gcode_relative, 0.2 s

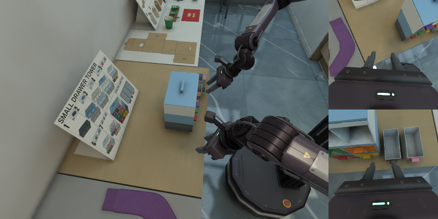R 505 -124 104, 57 0 -82, 0 -100 0, 48. L 526 257 216, 44 -24 -86, -48 -88 0, 44. Base. Camera 584 577 812, 13 -59 -79, -98 -17 -4

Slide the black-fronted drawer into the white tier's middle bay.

T1 G91 G1 X1.0 Y-27.4 Z-14.5
